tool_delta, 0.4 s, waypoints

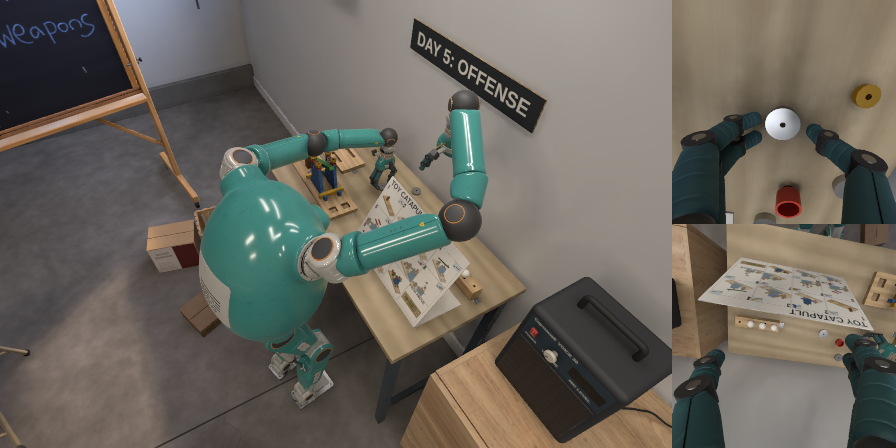R 306 775 863, -1 100 0, -63 0 77, 126, tips 0 -75 146, 12 74 147, -12 74 147. L 195 1175 1277, -1 100 -1, 84 1 55, 48, tips 0 33 146, 12 -32 147, -12 -32 147. Base. Camera 1204, 0 75 66, 100 1 0

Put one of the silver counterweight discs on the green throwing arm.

R500500500m500500500 L500500514500500500501t500500500i500500500m500500500 B500500500
